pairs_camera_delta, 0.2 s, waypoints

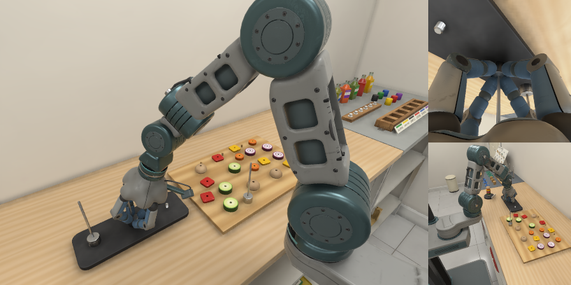R -203 188 612, -40 77 49, -68 10 -72, 13, tips 0 -19 155, 18 0 155, 0 13 153, -15 0 153. Base. Camera 516, -1 -86 -52

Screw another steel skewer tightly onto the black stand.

position x=-1 y=+2 z=+1 rotation rx=+0.1 ry=+7.7 rz=+4.7 grip=-13 thumb thumb_x=+0 thumb_y=+18 thumb_z=-9 index index_x=-28 index_y=-1 index_z=-19 middle middle_x=+1 middle_y=-19 middle_z=-11 ring ring_x=+21 ring_y=-1 ring_z=-13 | base forward=+0 left=+0 turn_left=+0.0
